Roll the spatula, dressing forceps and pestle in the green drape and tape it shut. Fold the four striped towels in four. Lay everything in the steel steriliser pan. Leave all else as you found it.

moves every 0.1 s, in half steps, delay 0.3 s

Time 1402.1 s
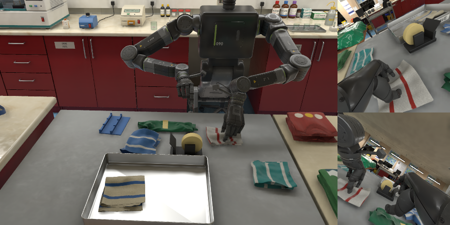C530 R528650527512570430498429429037t515511624i515582626m506544574r490540566l479539559e453628616 L561674501475597501502500600025t515482624i515427625m507457573r490459565l478461558e648620555

hold
L500504500
hold
hold
L502498501500500500500
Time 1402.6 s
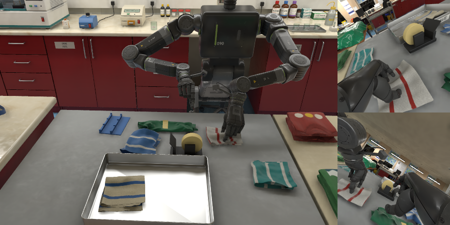C530 R529650528512570430498429429037t515511624i515582626m506544574r490540566l479539559e454628617 L561674501474597501502500600025t515482624i515427625m507457573r490459565l478461558e647620556

R503498506 L502498504i500498500l501500501
R502496513498498499500 L502498508t500501500i500497500m500500501
R503494523497498498500 L502498513t500507500i500491500r500500501
R504494530495496497500 L504498514t500503500i500496500
R505496540495496497500 L502498513499500502500t500507500i500492500
R503496543495494497500 L503498511t500506500i500491500
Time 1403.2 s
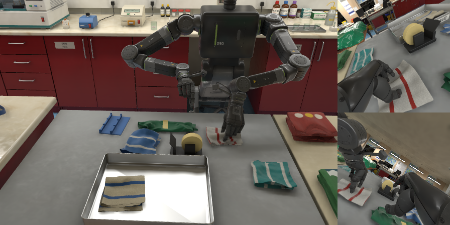C530 R529650529513570429498429430037t515511624i515582626m506544574r490540566l479539559e454627618 L561674501475597501502500600026t515482624i515425625m507457573r490459565l479461559e648620556

R504496546496494495500 L502498513i500491500
R504498546494494494500 L503498515
R506498545494494494500 L502498520i500499500
R506500545493494496500 L503498527i500503500
R506500545493494496500 L503498534
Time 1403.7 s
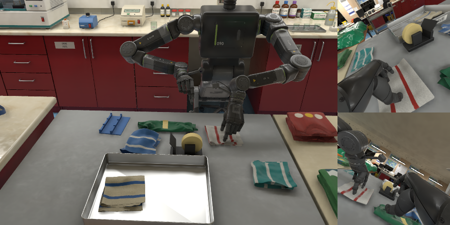C530 R529649539518566427498426432037t515511624i515582626m506544574r490540566l479539559e451624624 L561674504474597500502500600042t515491624i515412625m507457574r490459566l479461559e649620557

R506502545493496496500 L502498540
R507504543493496496500 L503498543
R510506543492496498500 L503498543e512500503
R512512544492494498500 L506500542
R515516546492494498500 L503498543t500498500i500502500
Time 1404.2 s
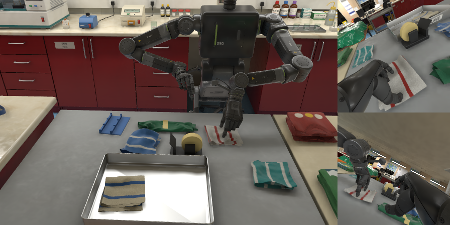C530 R531650551524560424498422437037t515511624i515582626m506544574r490540566l479539559e449620631 L562674513474597500502500600042t515492624i515414625m507457574r490459566l479461559e652622558

R515518543493494496500 L503500543t500494500i500506500m500500499r500500499
R518520540493496496500e505514507 L503498543t500499500i500502500m500500501r500501500
R517522538492496498500e508516507 L505500544m500500501
R517524535492496498500e508520509 L504498541r500500501
R517526531492496498500 L504498541
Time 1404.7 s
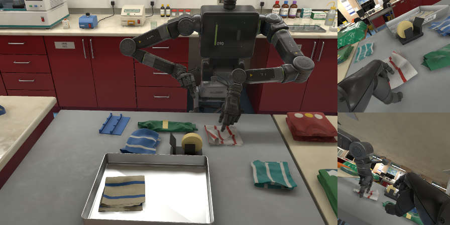C530 R533653560529555422499419442037t515511624i515582626m506544574r490540566l479539559e449621635 L562674522474597500502500600036t516488624i515418625m507457573r490459566l479461559e654623559

R516526528492496498500 L503500543
R518530524492498498500 L503500543
R518532522491498499500 L501500542e501504503
R516532516493500500500 L502498536
R514528512495500501500 L504498530
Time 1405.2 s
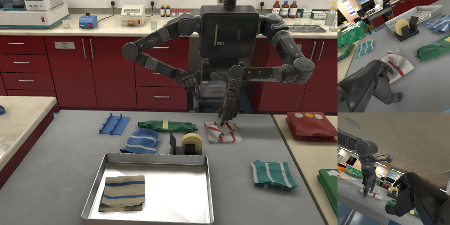C530 R537659568532549419499415448037t515511624i515582626m506544574r490540566l479539559e451626637 L563674533474597500502500600039t515490624i515416625m507457575r490460566l479461559e656626561

R509524508 L503500523
R509516505497500501500 L502500517
hold
R504502500
hold
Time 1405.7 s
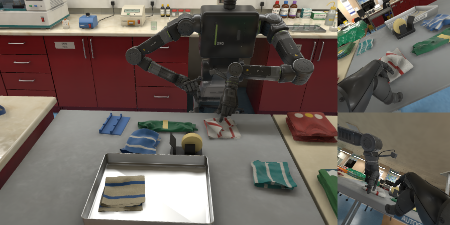C530 R540666571532545417499412452037t515511624i515582626m506544574r490540566l479539559e455633640 L563674540474597500502500600039t515490624i515416625m507457575r490460566l479461559e656627561

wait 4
R502500497 L503500499
hold
L504500498
hold
hold
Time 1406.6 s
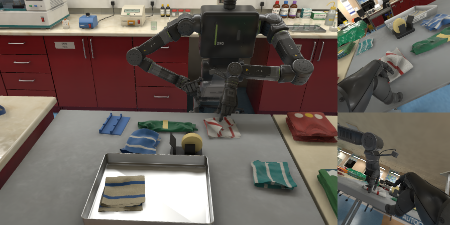C530 R540667572532544416499412453037t515511624i515582626m506544574r490540566l479539559e456635640 L563674541474597500502500600039t515490624i515416625m507457575r490460566l479461559e656627562

hold
L501492498t500499500
L502486497t500498500i500501500
L501478494t500494500i500506500m500500499r500500499
L502472492t500497500i500503500m499500500
L505466487t500497500i500503500
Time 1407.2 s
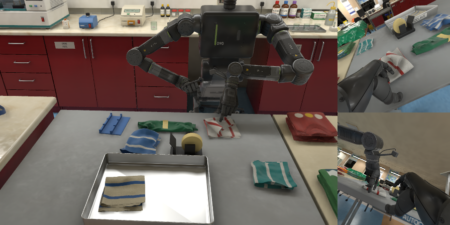C530 R541667571532544416499412453037t515511624i515582626m506544574r490540566l479539559e456635640 L563673541474597500502500600038t515490624i515416625m507457575r490460566l479461559e656627562

L508462482t500492500i500507500m500500498r500500498l500500498
L515462478t500499500i500502500m501500500r499500500l500500501e510470490
L518462476t500495500i500506500m500500499r500500499l500500499
L527466474t500502500i500498500m500500501r500500501l500500501
L529468473i500499500
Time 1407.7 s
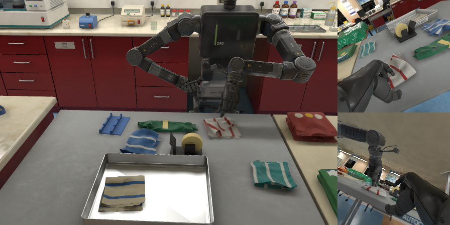C530 R541667571532544416499412453037t515511624i515582626m506544574r490540566l479539559e456635640 L564666538474597500502500600027t515482624i515424625m506457573r490460565l479461558e656624560

L530474476t500501500
L526478478i500501500
L523484481t500495500i500505500m500500499r500500499
L518488485t500500501i499500500m500499500r500500501
Lt499500500i500499500
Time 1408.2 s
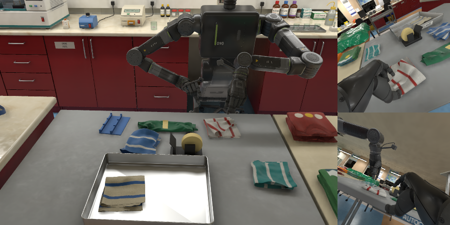C530 R541667571532544416499412453037t515511624i515582626m506544574r490540566l479539559e456635640 L570658531474597500502500600028t515483624i515424625m506457574r490460566l479461559e663617559

Li500498500m500500501r500500501
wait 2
L505500496500498500500i500501500
L507500492500494500500t501498500i500502500
L511502488500488500500t501495500i500504500m500500499r500500499
L512504486500484500500t501498500i500502500m500500499
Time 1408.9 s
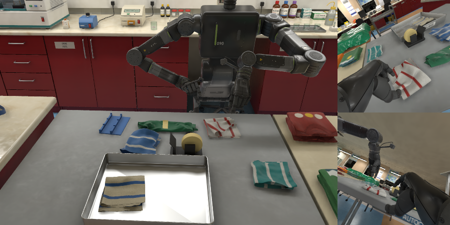C530 R541667571532544416499412453037t515511624i515582626m506544574r490540566l479539559e456635640 L572657530474597500502500600027t515482624i515424625m506456574r490460566l479461559e665616560

L513508485500482500500t500498500i500502500
L514512483500478500500t500494499i500507499m500500499r500500498l500500499
L513516485500476500500t500501500i499500500m500500501r500500501l500501500e488506497
L512520486501476498500t500497500i500504500m500500501r500499500
L509524489500476500500t500501501i500500501r500500501
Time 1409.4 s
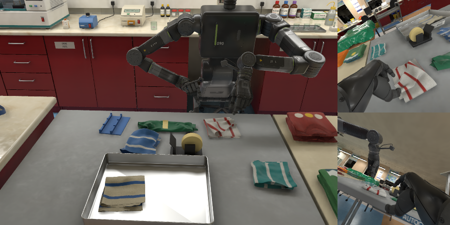C530 R541667571532544416499412453037t515511624i515582626m506544574r490540566l479539559e456635640 L575658527474597498492500600022t515479624i515427625m506457574r490460566l479461559e664617560

L508528493500478500500t500499500i500501500
L505530499500484500500t500494499i501507499m500500499r500500499l501499499
L505530499500490500500t500499500i500501500m500500501r499500500l500499500
L503526499t500497499i500504499m500500499
L502522501500498500500t499501500i499499500m500500501r500500501l500500501
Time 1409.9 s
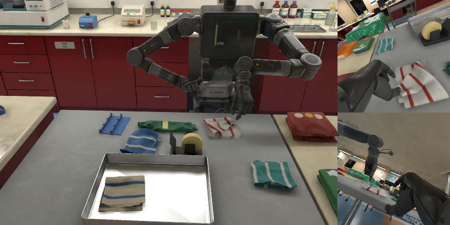C530 R541667571532544416499412453037t515511624i515582626m506544574r490540566l479539559e456635640 L577663524475597493473500596018t515476624i515431626m506457574r490460566l478461559e661620560

L502512501t500498500i500503500m500499500
Lt501493499i501507498m500500498r500500498l501500498
Lt501487497i502513496m500500497r500500497
Lt499502501i499496501m500500501r500500501l500500501
Lt499507502r500500502l500500502
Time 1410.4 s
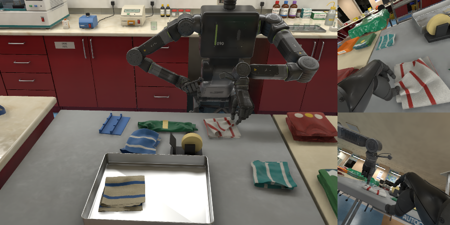C530 R541667571532544416499412453037t515511624i515582626m506544574r490540566l479539559e456635640 L577669524476597492468500595013t515473624i515434625m506457574r490460566l478461560e660624561

L501502498
L502504497
L502508497
L502508497
L502508497
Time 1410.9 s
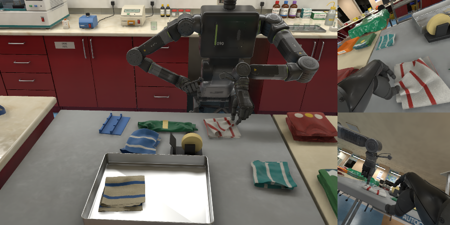C530 R541667571532544416499412453037t515511624i515582626m506544574r490540566l479539559e456635640 L577669523476597492468500595012t515472624i515434625m507456574r490460566l479461560e660624561

L503508495
L503508495
L503508495
L503506499t500496499i500503499
L502504501t501492498i501508498m500500498r500500498l500500498
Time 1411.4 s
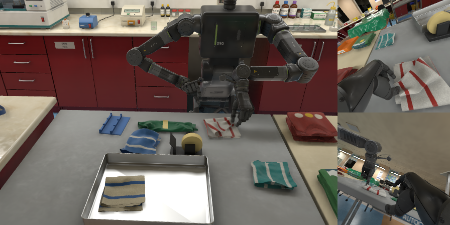C530 R541667571532544416499412453037t515511624i515582626m506544574r490540566l479539559e456635640 L577671523476597492468500595013t515473625i515434626m506456574r490460566l479461560e660625562

Lt500498500i500502500m499500500r500500499l501500500
L501500503t500498500i500502500m499500500l501500500
Lt500502501i500498501m500500501r500500501l500500501
L500500504t500497501i500503501
hold
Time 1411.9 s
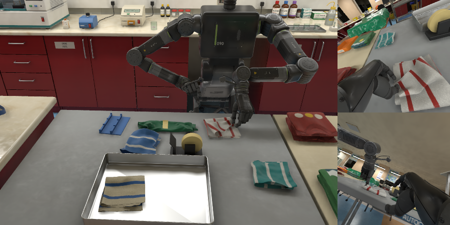C530 R541667571532544416499412453037t515511624i515582626m506544574r490540566l479539559e456635640 L578673522476597492468500595006t515468623i516439624m506456573r490460565l479461559e660626562

L500500504t500495500i501505500
Lt500494500i501507500e499494497
L500498504t500494500i501506500
Lt500495500i501507500
Lt500494500i501507499
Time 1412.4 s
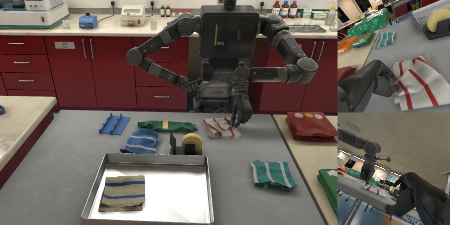C530 R541667571532544416499412453037t515511624i515582626m506544574r490540566l479539559e456635640 L577673523476597492468500595002t515466625i516441626m506456574r490460566l478461560e660626562

Lt500493499i501507498
hold
Lt500494498
Lt500490496i501511496m500500498r500500498l501500498
Lt501486494i502516494m500500497r500500497
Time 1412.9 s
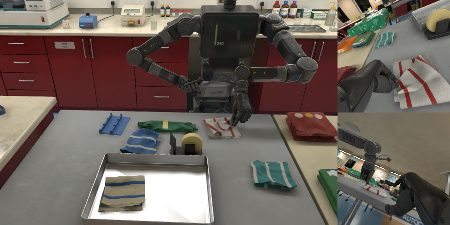C530 R541667571532544416499412453037t515511624i515582626m506544574r490540566l479539559e456635640 L577673524476597492468500595000t515460626i517446626m506456574r490460566l478461560e660625562

Lm500500497r500500497l501500497
Lm500500497r500500497
Lt501485495m500500497r500500497l501500498
Lm500500497r500500497l500500498
Lm500500497r500500497l500500498
Lm500500497l500500498
Lm500500497r500499497l500499498
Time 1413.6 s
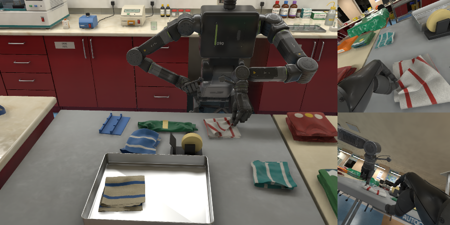C530 R541667571532544416499412453037t515511624i515582626m506544574r490540566l479539559e456635640 L577673524476597492468500595000t515461625i516448626m506456569r490460562l479461556e660625562

Lm500500497l500499498
Ll500499498
Lm500499498r500499499
Ll500499499
Lr499499499
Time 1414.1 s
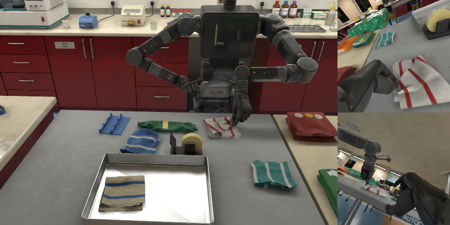C530 R541667571532544416499412453037t515511624i515582626m506544574r490540566l479539559e456635640 L577673524476597492468500595000t515461625i516447626m506456564r490459557l478460552e660625562

Lr499499499
Lr500498499
hold
Lr500499500
hold
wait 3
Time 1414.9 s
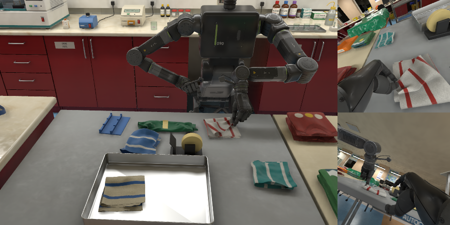C530 R541667571532544416499412453037t515511624i515582626m506544574r490540566l479539559e456635640 L577673524476597492468500595000t515461625i516447626m506455563r490457556l478458551e660625562

hold
hold
hold
hold
hold
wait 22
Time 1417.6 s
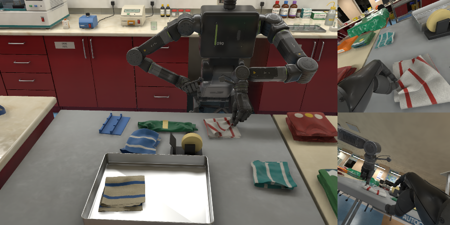C530 R541667571532544416499412453037t515511624i515582626m506544574r490540566l479539559e456635640 L577673524476597492468500595000t515461625i516447626m506455563r490457556l478458551e660625562

hold
hold
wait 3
L501498498
L500494496499502502500
L499492490499506502500
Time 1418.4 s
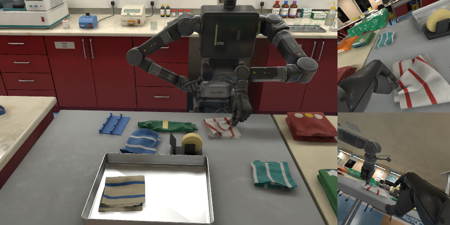C530 R541667571532544416499412453037t515511624i515582626m506544574r490540566l479539559e456635640 L577673524476597492468500595000t515461625i516447626m506455563r490457556l478458551e660625562

L498490487500508500500
L497490485500510500500
L497490482502510501500
L499492481502512501500
L499494478502512501500
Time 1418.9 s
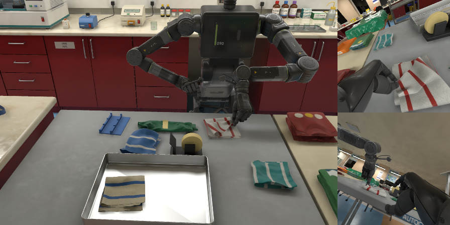C530 R541667571532544416499412453037t515511624i515582626m506544574r490540566l479539559e456635640 L577672522475597493472500596000t515461625i516448626m506455563r490457556l478458551e660624561

L499496478502512501500
L499496478503512502500
L500496479503510502500
L500496479503510502500
L499496478504512500500
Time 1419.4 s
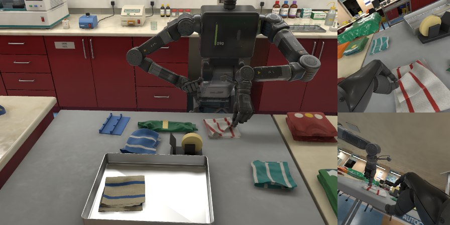C530 R541667571532544416499412453037t515511624i515582626m506544574r490540566l479539559e456635640 L575670517474597497482498598000t515461625i516448626m506455563r490457556l478458551e661622561

L499498478503512499500
L499498478502512501500
L498500480503512502500e499486495
L498502480504512500500
L497504482504510500500
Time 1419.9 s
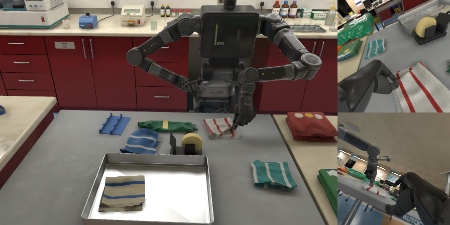C530 R541667571532544416499412453037t515511624i515582626m506544574r490540566l479539559e456635640 L575670512474596502491495599000t515461625i516448626m506455563r490457556l478458551e662620560

L498504483503510499500
L498504483502510501500
L497504485502510501500
L498504487503508502500
L498502492503506499500
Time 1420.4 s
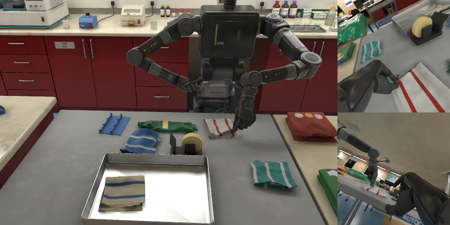C530 R541667571532544416499412453037t515511624i515582626m506544574r490540566l479539559e456635640 L574671507474596508501492600000t515461625i516448626m506455563r490457556l478458551e661618559

L500502493503506499500
hold
hold
hold
hold
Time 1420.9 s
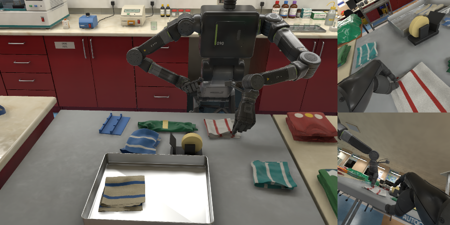C530 R541667571532544416499412453037t515511624i515582626m506544574r490540566l479539559e456635640 L573672505475596512507490599000t515461625i516448626m506455563r490457556l478458551e659617558

hold
L502500501
hold
hold
hold
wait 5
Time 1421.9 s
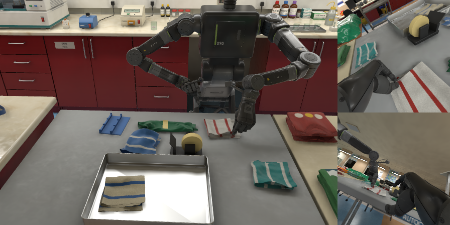C530 R541667571532544416499412453037t515511624i515582626m506544574r490540566l479539559e456635640 L573672505475596512507490599000t515461625i516448626m506455563r490457556l478458551e659617558

hold
hold
hold
hold
hold
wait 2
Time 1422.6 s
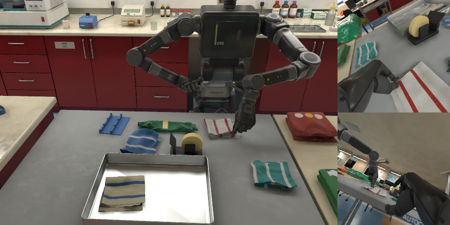C530 R541667571532544416499412453037t515511624i515582626m506544574r490540566l479539559e456635640 L573672505475596512507490599000t515461625i516448626m506455563r490457556l478458551e659617558

hold
hold
hold
hold
hold
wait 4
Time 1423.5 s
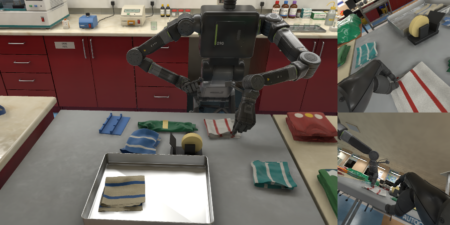C530 R541667571532544416499412453037t515511624i515582626m506544574r490540566l479539559e456635640 L573672505475596512507490599000t515461625i516448626m506455563r490457556l478458551e659617558

hold
hold
hold
hold
hold
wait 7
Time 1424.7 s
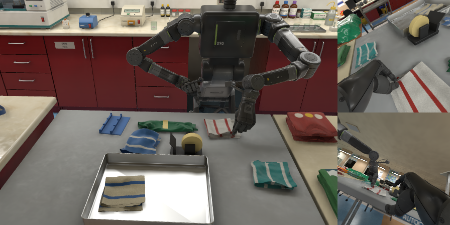C530 R541667571532544416499412453037t515511624i515582626m506544574r490540566l479539559e456635640 L573672505475596512507490599000t515461625i516448626m506455563r490457556l478458551e659617558

hold
hold
hold
hold
hold
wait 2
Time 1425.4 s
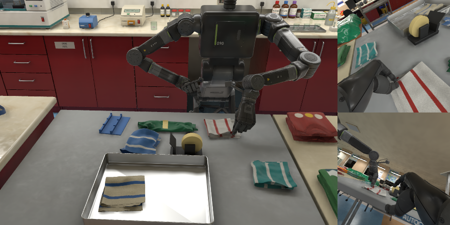C530 R541667571532544416499412453037t515511624i515582626m506544574r490540566l479539559e456635640 L573672505475596512507490599000t515461625i516448626m506455563r490457556l478458551e659617558

hold
hold
hold
L503500499
L502500497
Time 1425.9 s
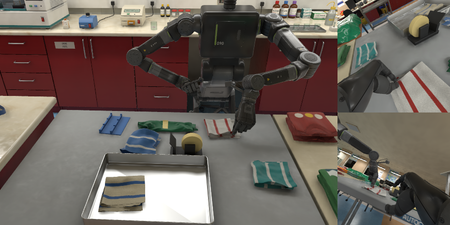C530 R541667571532544416499412453037t515511624i515582626m506544574r490540566l479539559e456635640 L573672505475596512507490599000t515461625i516448626m506455563r490457556l478458551e659617558

L503502495
L501500494i502514495
Lt501489496i502510496m500501502r500501502l500501501
L502498497t500495498i500503498m500501506r500501503l500501503
Lt500504499i499490501m500503508r500502508l501503506
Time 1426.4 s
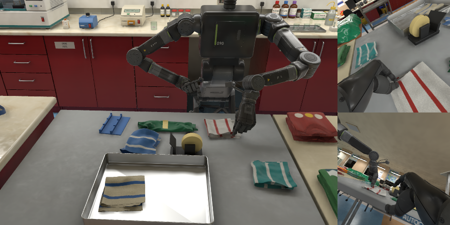C530 R541667571532544416499412453037t515511624i515582626m506544574r490540566l479539559e456635640 L573673504475596512507489599000t515461625i516448626m506455563r490457556l478458551e659617558

L501500498t500496499i500498500m500501508r500502507l501502507
L501500498t500500499i499490500m500499506
L500500496t500499500i500496500r500500502
L501498494498500499500t500506500i499491499r500500502
L501494491497500501500t500502500i500499500
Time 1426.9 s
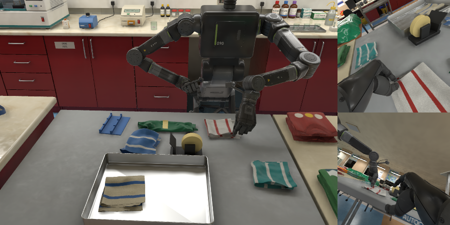C530 R541667571532544416499412453037t515511624i515582626m506544574r490540566l479539559e456635640 L573673504475596512507490599000t515463625i517447626m506458572r490460564l479462558e659617558

L501492487497500501500t500506500i499495500
L502490485497500501500t500505500i499496500
L501482491496500500500
L498474499496498500500
L496470502495496501500
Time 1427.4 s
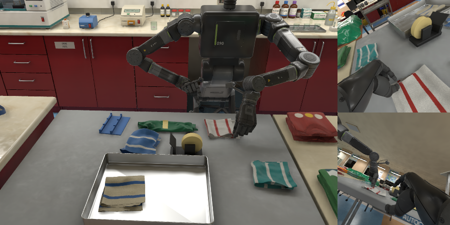C530 R541667571532544416499412453037t515511624i515582626m506544574r490540566l479539559e456635640 L573672501475596511507491599005t515467624i516439626m506456574r490460566l479461559e658617558

L495472504495496501500t500499500i500501500
L492478509
L490484513496498500500
L487490518t500498500i500501500
L487494523496498500500t500497500i500502500e497496498
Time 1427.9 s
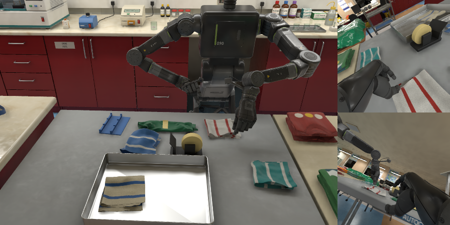C530 R541667571532544416499412453037t515511624i515582626m506544574r490540566l479539559e456635640 L572667501474596506505495600009t515470624i515437626m506456574r490460566l479461559e658616557

L487494527t501495499i501505499m500501499r500500499
L488494530497498501500t500498500i500503500m500501500r500501500
L487496531497498501500t500497499i500503499r500500499
L487498531497498501500t500494498i501506498m500500498r500500498l500499498
L488498530497498501500t499500500i500501500m500499500r500499500l500499500
